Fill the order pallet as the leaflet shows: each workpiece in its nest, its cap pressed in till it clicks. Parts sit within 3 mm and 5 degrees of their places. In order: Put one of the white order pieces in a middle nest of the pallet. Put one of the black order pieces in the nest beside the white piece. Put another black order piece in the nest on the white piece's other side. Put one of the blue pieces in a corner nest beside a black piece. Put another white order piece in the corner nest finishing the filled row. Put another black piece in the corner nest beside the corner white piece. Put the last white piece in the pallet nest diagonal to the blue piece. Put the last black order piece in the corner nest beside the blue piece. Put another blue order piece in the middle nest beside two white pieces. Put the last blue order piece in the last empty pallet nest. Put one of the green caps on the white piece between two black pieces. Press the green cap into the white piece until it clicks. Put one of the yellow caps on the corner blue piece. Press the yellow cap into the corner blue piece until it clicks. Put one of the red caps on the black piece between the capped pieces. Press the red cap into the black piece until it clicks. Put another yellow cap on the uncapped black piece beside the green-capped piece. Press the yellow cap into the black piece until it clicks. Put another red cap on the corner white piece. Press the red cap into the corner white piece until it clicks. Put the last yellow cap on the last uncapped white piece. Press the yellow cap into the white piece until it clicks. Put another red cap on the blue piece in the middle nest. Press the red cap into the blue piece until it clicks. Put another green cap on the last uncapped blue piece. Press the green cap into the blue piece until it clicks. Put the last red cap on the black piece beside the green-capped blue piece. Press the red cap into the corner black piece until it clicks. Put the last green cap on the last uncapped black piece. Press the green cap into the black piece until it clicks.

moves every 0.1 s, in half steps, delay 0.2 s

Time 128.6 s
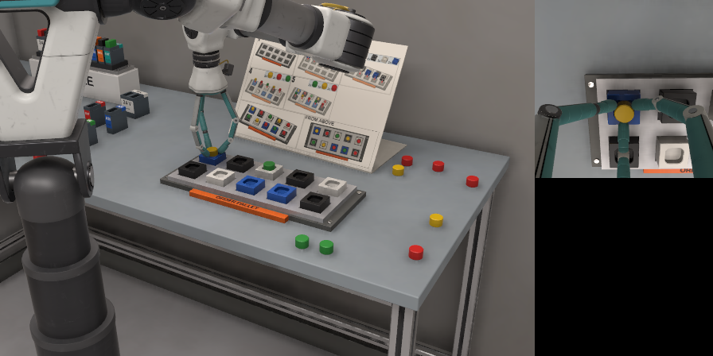C527 R465656598500600500548500412025t500482699i516510699m482510699e531577539

R505474508t500489500i509505500m491506500
R518478527t500486500i512507500m488507500
R529486544t500490500m492504500
R527500540t500495500m497502500
R516510525
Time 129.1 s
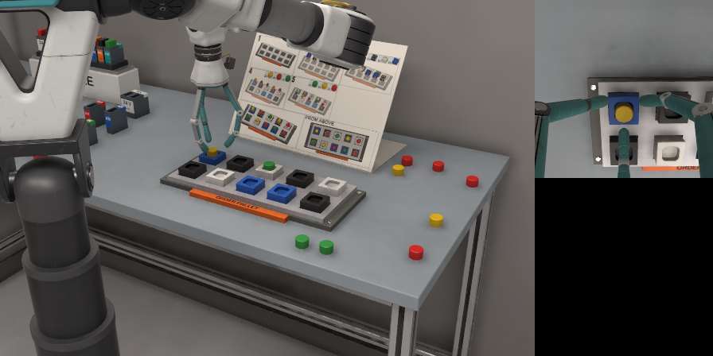C527 R467652601500600500548500412055t500467699i529517699m470517699e531576540

R505520508
R500524500
R500522498
R500520498m499499502
hold
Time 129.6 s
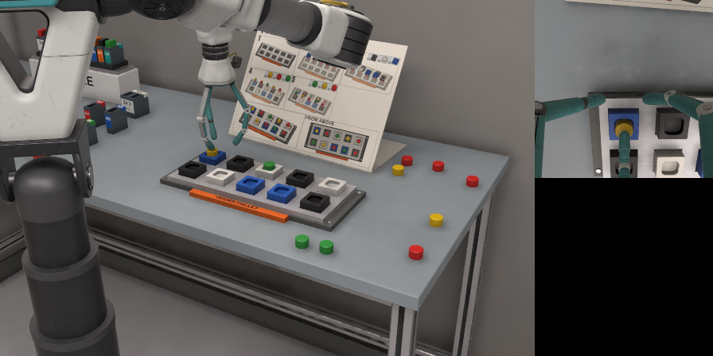C527 R469654605499600499548500412057t500465699i530518699m471518698e530576540

hold
R500502496m498499504
R502490496m497499504
R516484497504506496500
R538484497504512496500
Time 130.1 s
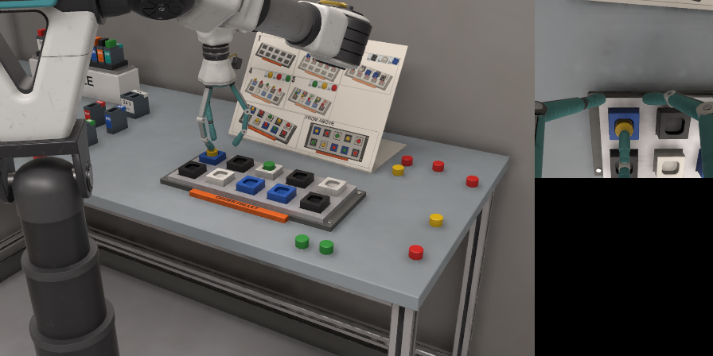C527 R469654604499600499548499412056t500465699i530518699m471517699e530576540

R573486493506516498500
R605490490506518500500m501500499
R631498486508514501500
R644506478508510499500
R647510471508508499500
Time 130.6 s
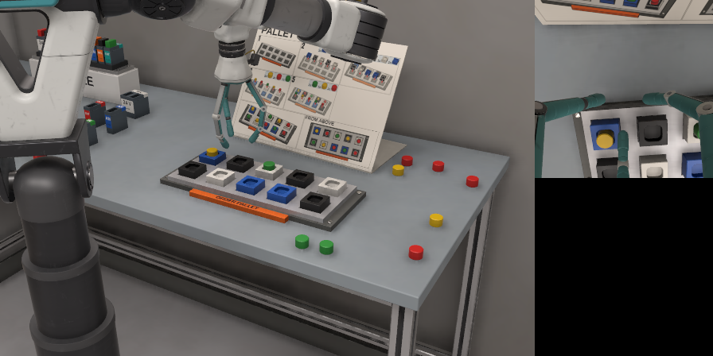C527 R484652604500600502539502408057t500465699i530518699m469517700e539571532

R645512464510506499500
R642510454510504499500
R640510444510504499500
R635506436510504501500
R632504427510508501500
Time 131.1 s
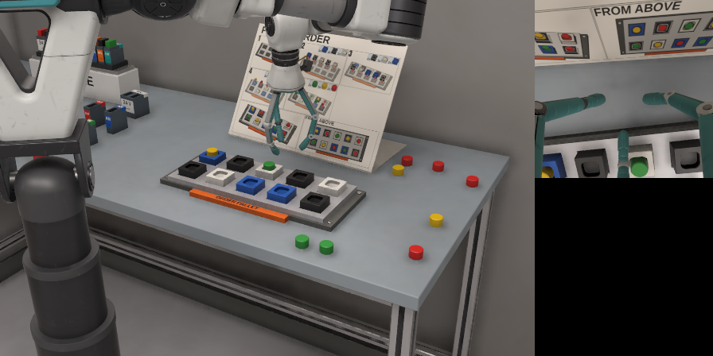C527 R514655597501600508535507407057t500465699i530518699m469517700e551557514

R628500419510512501500
R625498413510518501500
R625494411510526503500
R623492415508534503500
R622492429506542504500e499432458
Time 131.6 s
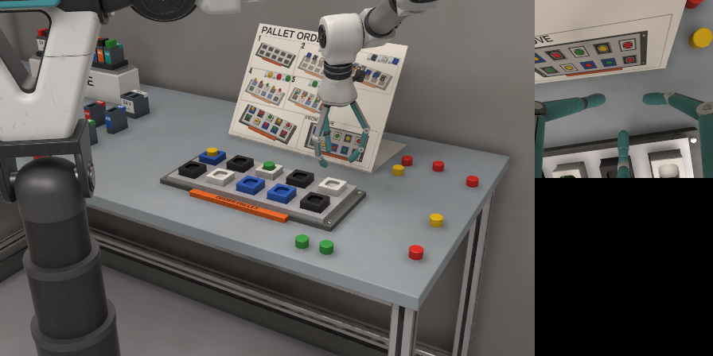C527 R540656582501599515526514405057t500465699i530518699m469517700e556533499

R614496446504546504500e498460470
R604498474504550506500
R594502499502550506500
R583502546497544508500
R576502590493534508500
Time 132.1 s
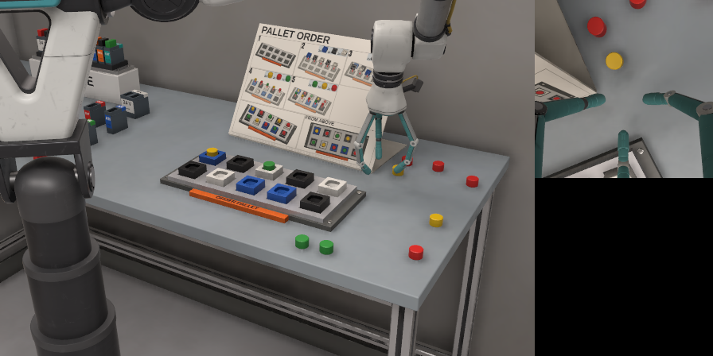C527 R563656572502599517495517402057t500465699i530518699m469517700e556524493

R569498619489516507500
R565496623485498507500
R551498602483478509500
R531502572483466509500
R511502541488472505500
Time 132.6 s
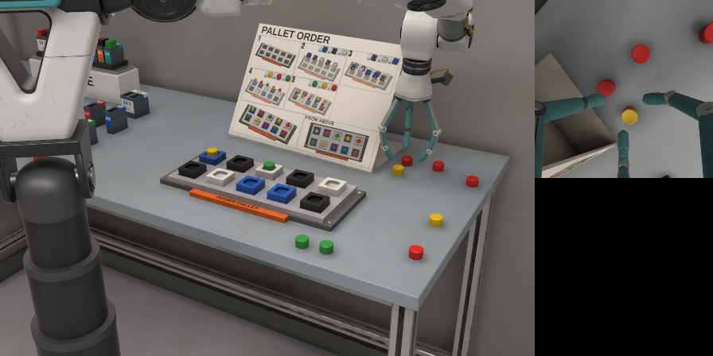C527 R578656593498600510485509402057t500465699i530518699m469517700e555548507

R501500518492482501500
hold
hold
hold
hold
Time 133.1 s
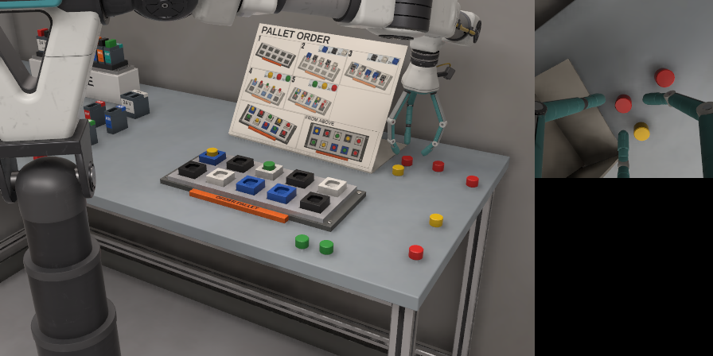C527 R580657598494600503497503400057t500465699i530518699m469517700e550557516

R494524498t500505500i495497500m506497499
R492546497t500511500i491494500m511494499
R492548497t500512500i490494500m511494500
R496528498t500512500i490494500m510495500
Rt500512500i490494500m510495500
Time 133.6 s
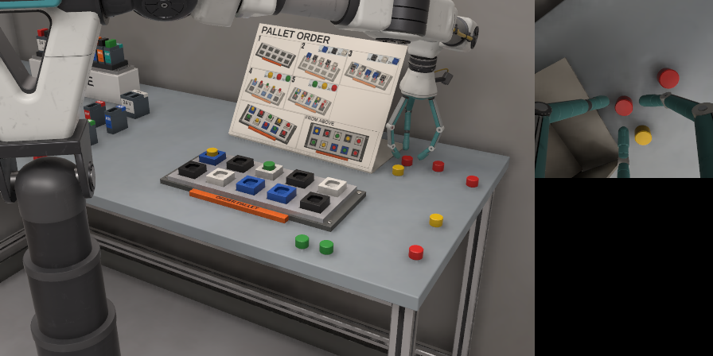C527 R579662598494600503497503400040t500474699i524514699m477513699e550559517

Rt500502499i497499499m503498499
Rt500505498i493496497m508495497
Rt500507497i490494496m511494496
R498496498m510495497
hold
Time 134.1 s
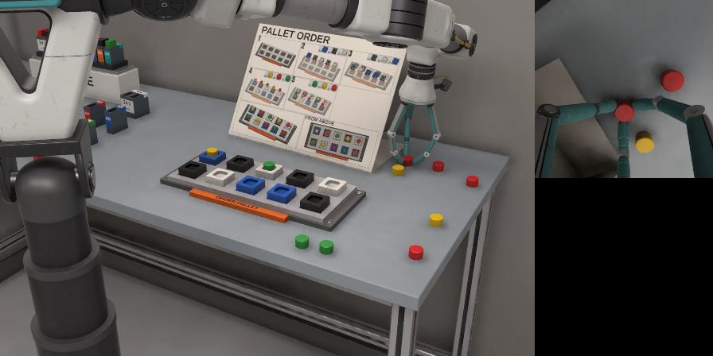C527 R579664598494600503497503400022t500483699i516509699m485508699e549561518

hold
R498494498
R498478498
R497458492
R490432469502508500500
R480418440502516502500
R462426411502524502500
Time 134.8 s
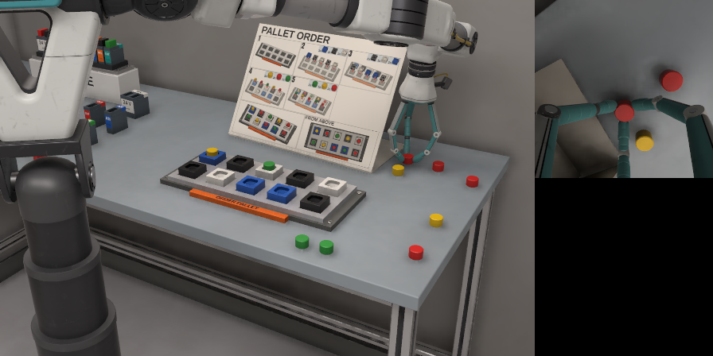C527 R579661598494600503497503400021t500483699i516509699m485508699e551557515

R441446395500528504500
R418472394
R399488400
R382496415500500504500e501422458
R371498432500492504500
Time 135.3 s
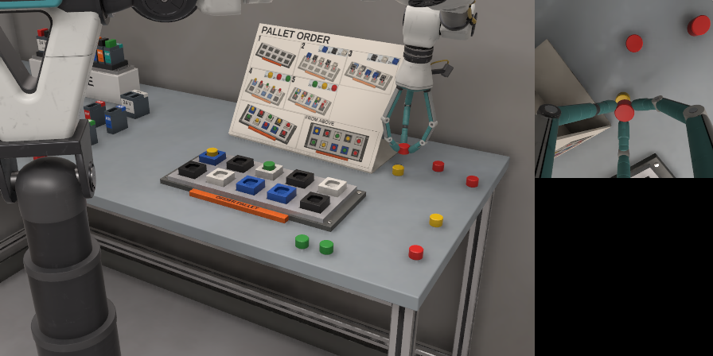C527 R572650583495600505484504401021t500483699i516509699m485508699e556537501

R363496456500486502500
R359496476500484502500
R360496498498484500500
R361494512498484500500
R360492524498488500500
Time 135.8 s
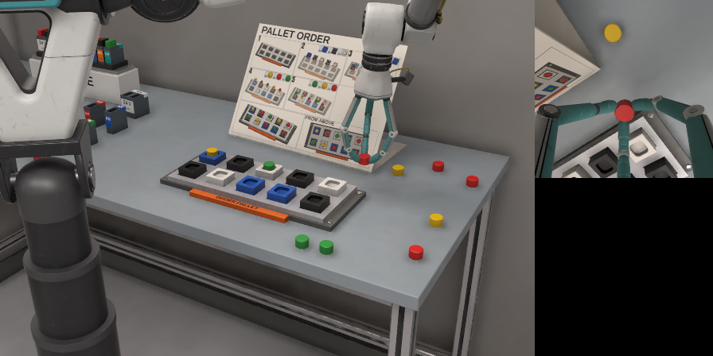C527 R544650570493600505489504401021t500483699i516509699m485508699e556525495

R359490530500490500500
R359488534
R359488536500496498500
R359490538
R361492540i492494497
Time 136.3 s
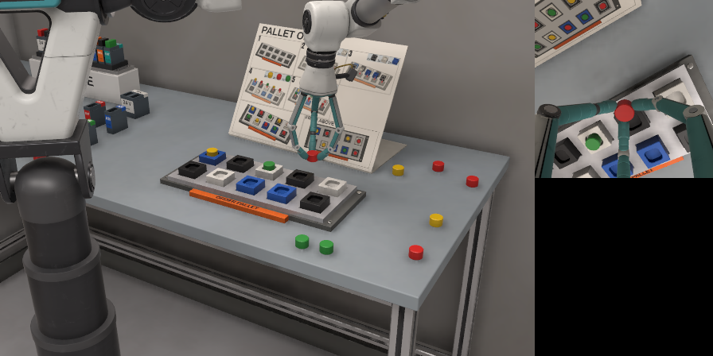C527 R516649576493600504497503400021t500483699i516509699m485508699e556539502

R363498542
R369506543e458604577
R393520536
R422528528
R455524517
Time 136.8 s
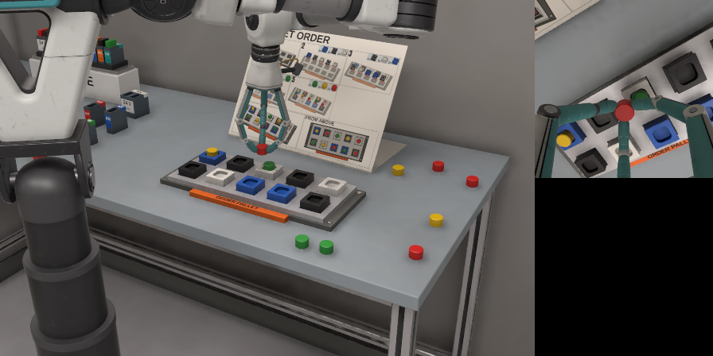C527 R491648583494600503497503400021t500483699i516508699m486508699e551558514

hold
hold
R496500498
hold
hold
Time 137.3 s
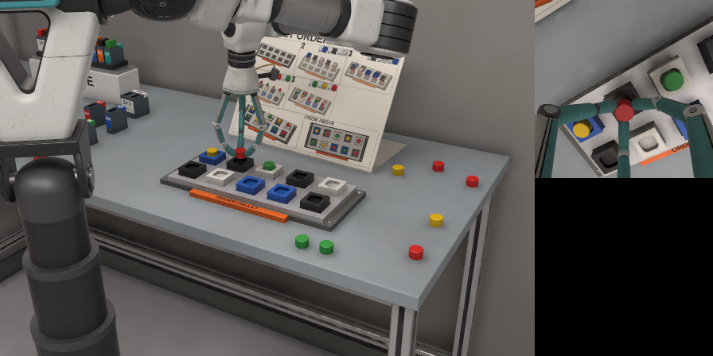C527 R481653587494600503497503400021t500483699i516508699m486508699e546567521

hold
R498500498
R496504500
R496510500i491495497m508494497
R496514500
R498514498
R498510498
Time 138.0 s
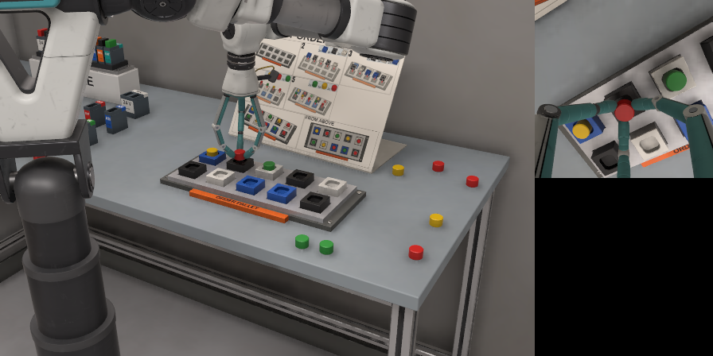C527 R481654588494600503497503400021t500483699i516509699m485508699e545568521

hold
hold
R498498498
R498498498
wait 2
R498496498t500503499i496497499m505497499
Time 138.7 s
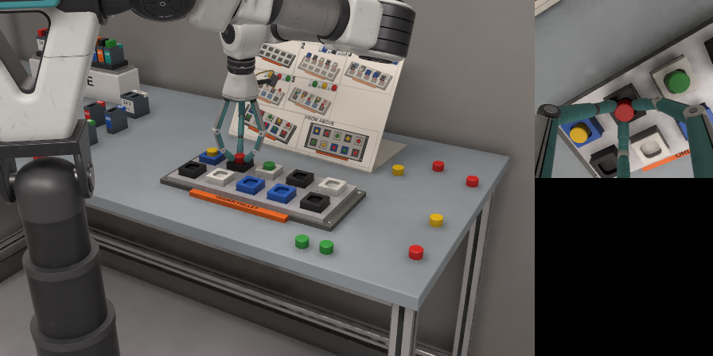C527 R481656588494600503497503400021t500483699i516509699m485508699e545568521

Rt500499500i500500501m500500501
R498494498i501501500m499500500
Rt500499500i501501500m499501500
R498492498t500498500i502501499m498501499
R498490498t500497500i502501500
R502484498t500491500i507504500m492505500
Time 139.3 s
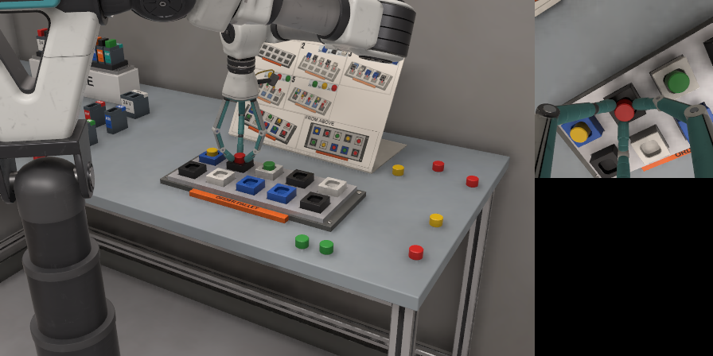C527 R481656588494600503497503400026t500481699i518510699m483509699e545568521

R510480503t500486500i512507500m488508500
R533480514i510506500m489507500
R550488526
R546500523
R529512514
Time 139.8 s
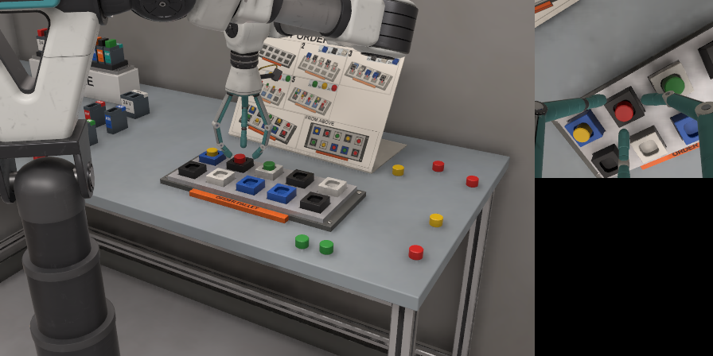C527 R485653590494600503497503400055t500466699i530517699m470517699e546566521

R510520503t500499501
R500524498
R498522498m500500501
hold
Rm498500504
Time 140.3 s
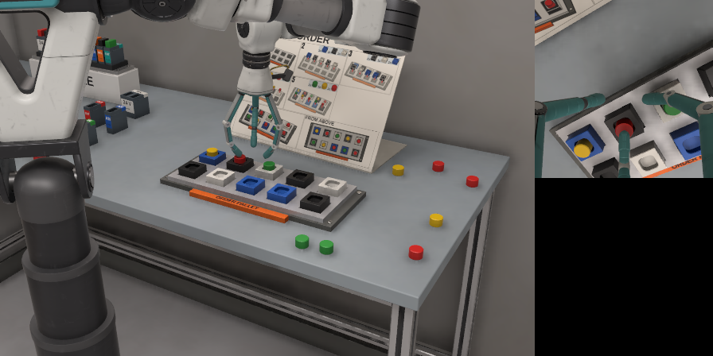C527 R489654591493600503497503400056t500465700i530517699m471518697e547566520

Rm497500504
hold
Rm496500505
R500508498m495500505
R498496496
R508488497502504494500m494500504
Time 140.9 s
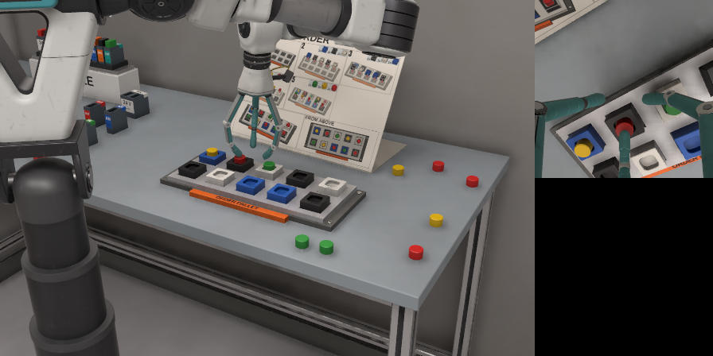C527 R488655592492600502497502400056t500465700i530517699m472517698e547566520

R528486496502510494500
R559486492502516494500m495501502
R587486486500518496500m499501500
R608486476500518496500m503500498
R615492466500516498500m504500497
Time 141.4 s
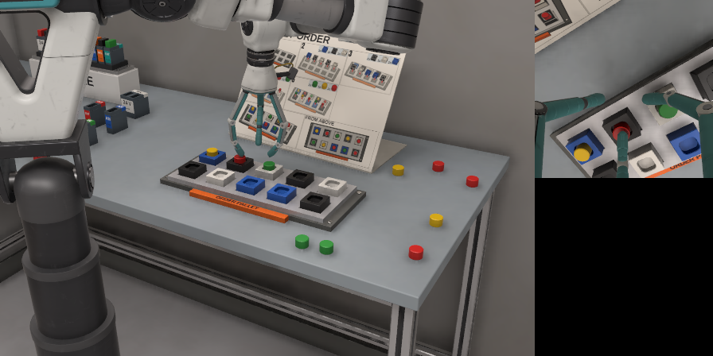C527 R493653591494600503493503400059t500465700i530517699m466517702e548563518

R616498454500514498500
R615504442500512498500
R615506436500516498500
R617506432500520498500
R621504435500526498500
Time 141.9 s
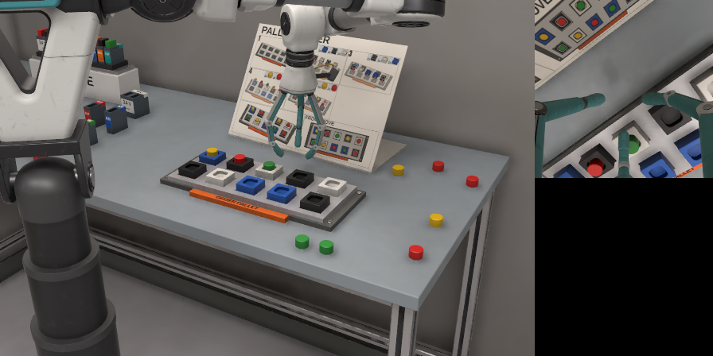C527 R518653583497600503482503402057t500465700i530517699m470517700e555544505

R627504441500532498500
R632502456500536498500
R634500474498536498500
R631498498498528498500
R620498525498516498500
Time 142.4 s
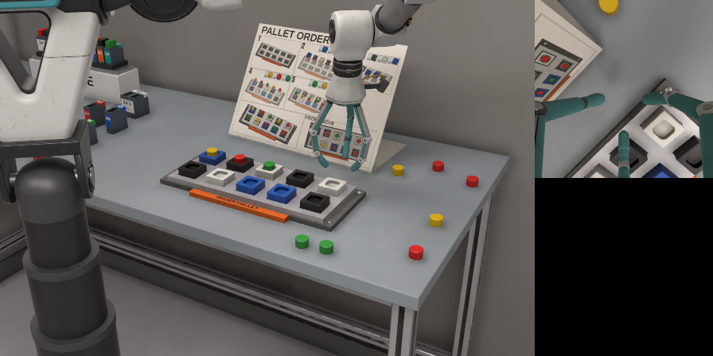C527 R543654572498600504462503407057t500465700i530517699m470518700e556528497

R605502550498498496500
R585504566496478496500
R567510567496462498500
R550514554496454498500
R534516535496460498500
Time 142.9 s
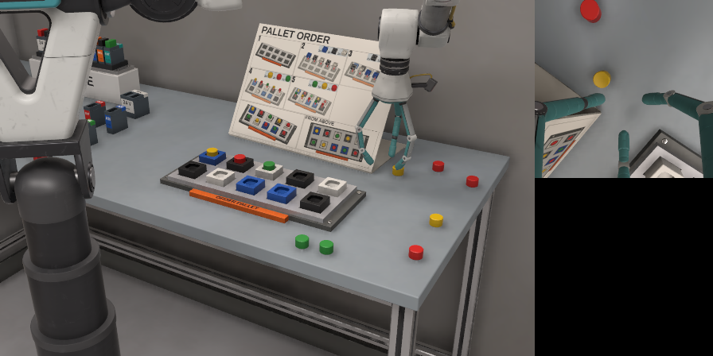C527 R566655579500600502460501408057t500465700i530517699m470518700e556539502

R517510517498474498500
hold
hold
hold
hold
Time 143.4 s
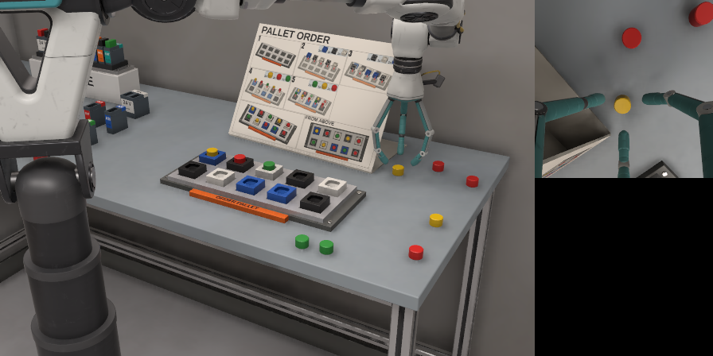C527 R572658586500600499480499402057t500465700i530517699m470518700e555547505

R496522498t500503500i498499501m503499500
R494544500t500509500i493497501m507496500
R494546500t500513500i490494500m510494500
Rt500513500i489494500m510494500
Rt500513500i489494500m510494500
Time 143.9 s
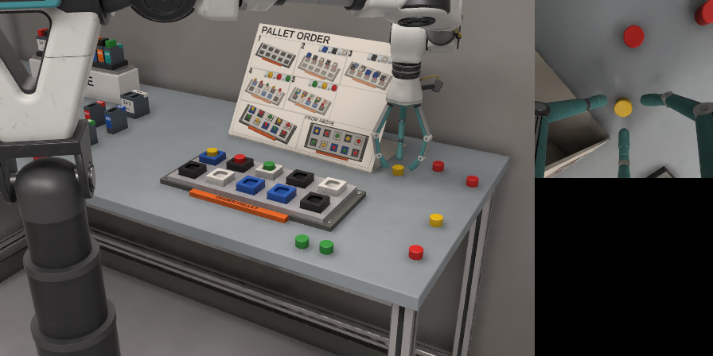C527 R572663586500600499480499402041t500474700i524514700m476514700e554550507

Rt500506500i490495500m510494500
Rt500505500i495497500m505497500
Rt500505498i495497498m504498498
Rt500509497i490494496m509495496
Rt500510496i489493495m511494495
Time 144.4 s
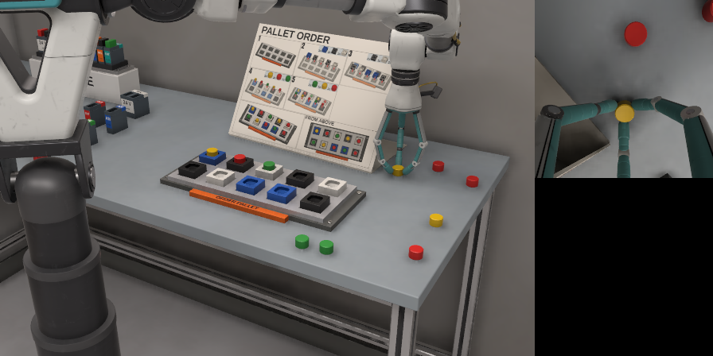C527 R572664586500600500480500402022t500484700i516509701m484509700e554551507

Rm511493496
R498494498t500508497
R498478498
R496456494
R496430476500504500500
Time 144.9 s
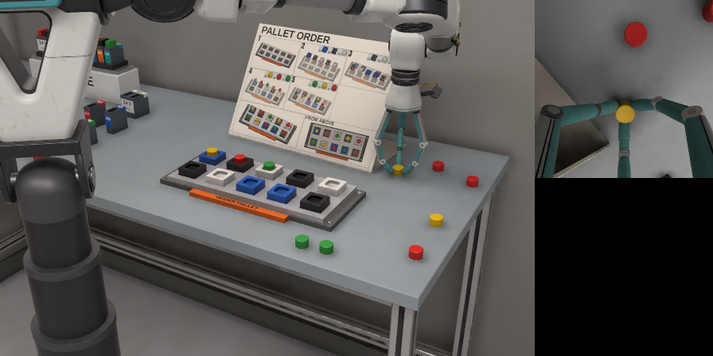C527 R572664586500600499480500402021t500485699i515509700m484510699e554551507

R487418453500506500500
R474430420
R449454398500500500500e506384446
R415476400e499398454
R388488418500496502500
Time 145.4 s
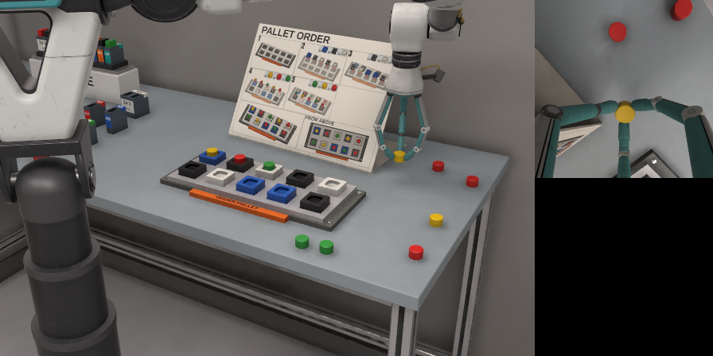C527 R570652578501600500478500403021t500485699i515509700m484509699e556538501

R366494444
R356496467
R352496489
R352496501
R353498509
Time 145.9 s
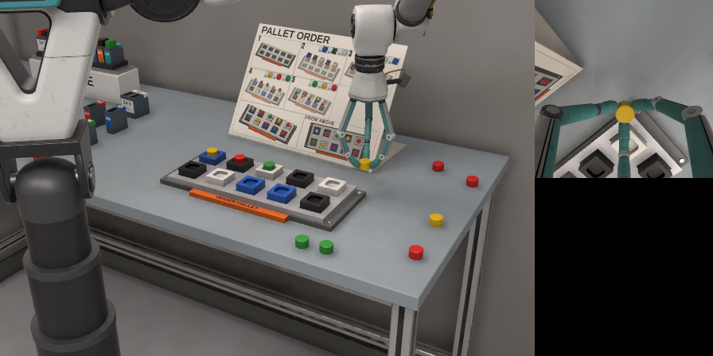C527 R544650565501600500480500402021t500485699i515509700m484509699e556522495

R359502510
R383510509
R411516508
R448514504
hold
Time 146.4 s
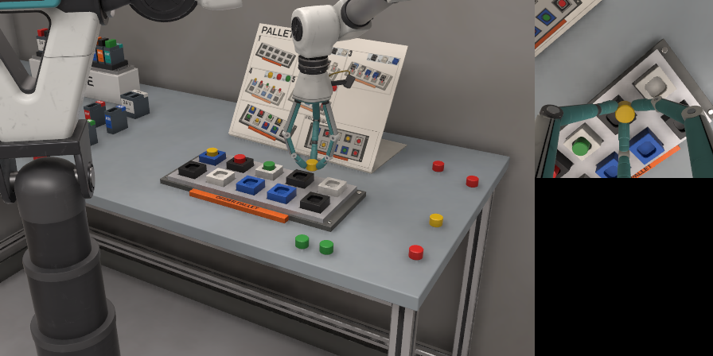C527 R518652567500600500480500402021t500485699i515509700m484509699e556534500

hold
R494498498
Rt500508498i489494496
hold
R498500498
R500502500
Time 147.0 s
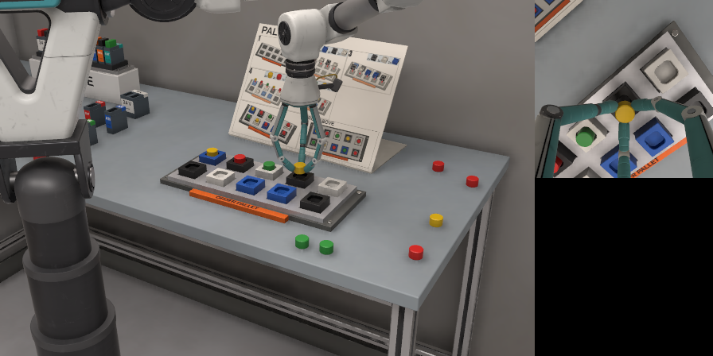C527 R515653567500600500480500402021t500485699i515509700m484509699e556537502

R500506500
R498512500
R498514498
R498514498
R498510498
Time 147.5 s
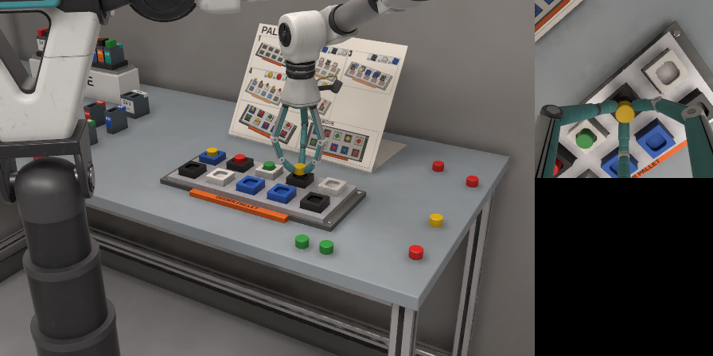C527 R515654568500600500480500402021t500485699i515509700m484509699e556538502

hold
hold
hold
R498496498t500506498i492496497m508495497
Rt500502499i497498499m503498499
Rt500499500i501500500m499500500
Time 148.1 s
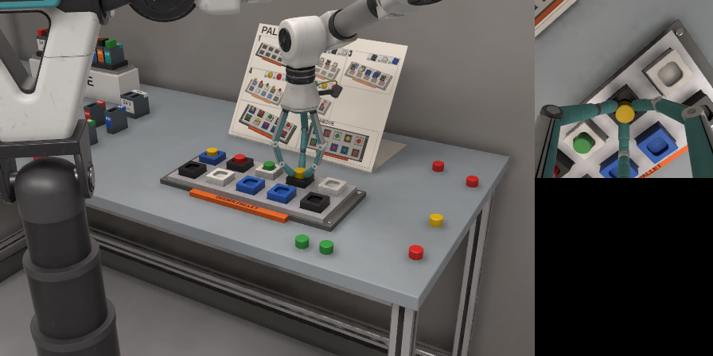C527 R515656568500600500480500402022t500484699i515509700m484509699e556539502

R498494498t500499500i501501500m499501500
R498492498t500498500i502501500m498501500
R498488498t500498500i502501500m498501500
R500482500t500494500i504502500m496502500
R508476501t500489500i509505500m491505500
R531476508t500485500i512507500m488507500
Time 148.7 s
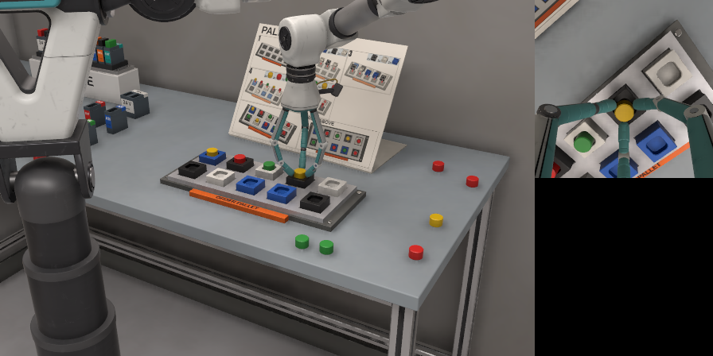C527 R515655568500600500480500402030t500480699i519511700m480511700e556538502

R553484514i509505500m492505500
R549498514
R530512506
R510522501
R500524498
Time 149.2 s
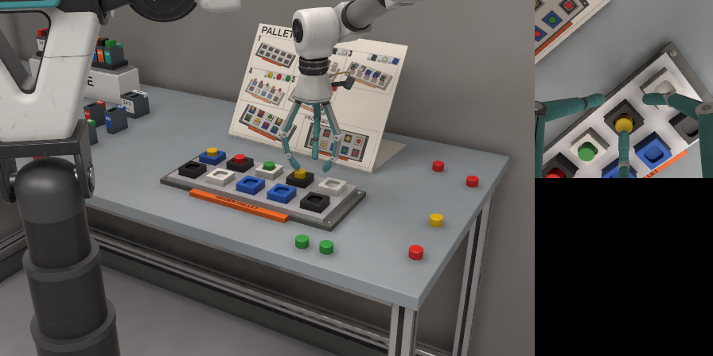C527 R523653570500600499480499402057t500465699i530518700m470518700e556535501

R498522496
R500520496
hold
Rm497500503
Rm497500504
